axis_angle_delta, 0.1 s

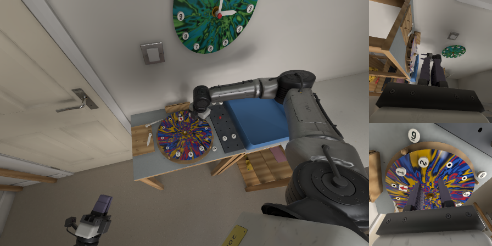R 437 -362 88, 0 0 -100, -100 -7 0, 34. L 418 163 118, 57 -82 2, -1 1 100, 8. Base. Head -43 59. Camera 209 -46 693, 37 -35 -86, -69 -73 0

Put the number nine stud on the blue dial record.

right position: 1.5 -5.4 -0.6; rotation: 0.01 0.00 -1.00 6.0
left position: 0.0 0.0 0.0; gripper: 0.9
base: 0.0 0.0 0.0
head: -0.1 0.0
